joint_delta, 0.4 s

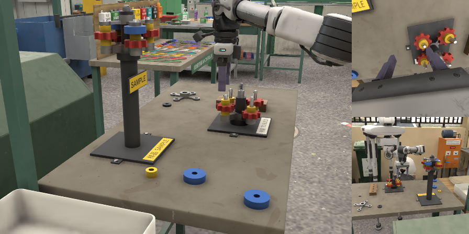R joints -52 101 77 113 75 98 131, 676 -41 1003, 0 0 -100, -24 -97 0, 73. Torso joints 614. Base. Camera 794 1013 1265, 2 -94 -33, -100 -2 0

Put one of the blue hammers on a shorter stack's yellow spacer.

R414470524445543503600500 B500500500
